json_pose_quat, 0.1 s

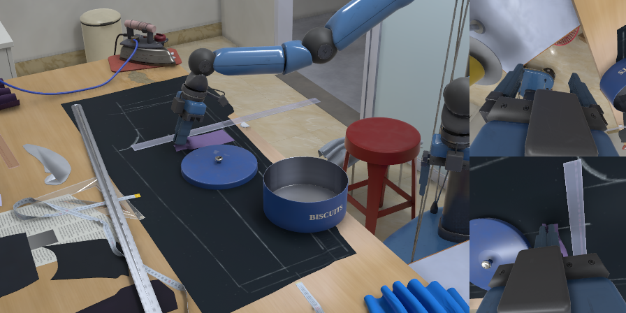R 431 -809 31, 25 -25 -93, -71 -71 0, 5. L 648 -103 127, 0 0 -100, 0 -100 0, 94. Camera 1902 -152 934, -81 -28 -52, -31 95 -3
{"right": {"position": [0.431, -0.809, 0.031], "rotation": [0.070, 0.909, -0.376, 0.167], "gripper": 0.005}, "left": {"position": [0.648, -0.103, 0.127], "rotation": [0.000, -1.000, 0.000, 0.000], "gripper": 0.094}}

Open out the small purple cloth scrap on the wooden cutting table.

{"right": {"rotation": [0.071, 0.909, -0.376, 0.168], "gripper": 0.042}}
